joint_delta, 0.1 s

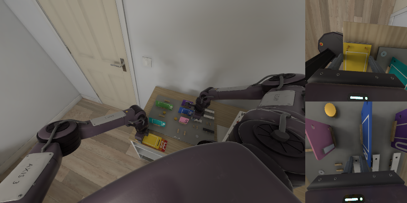R joints 75 78 -122 86 -43 -1 55, 344 -505 28, 0 0 -100, 69 -72 0, 19. L joints 68 -5 -109 70 -66 -16 29, 381 -87 36, 0 0 -100, 69 -73 0, 79. Torso joints 900. Base. Head -26 52. Camera 124 -37 755, 56 -27 -79, -44 -90 0

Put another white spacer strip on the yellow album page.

R500500500500500500500481 L489495492482515498488490 B500500500
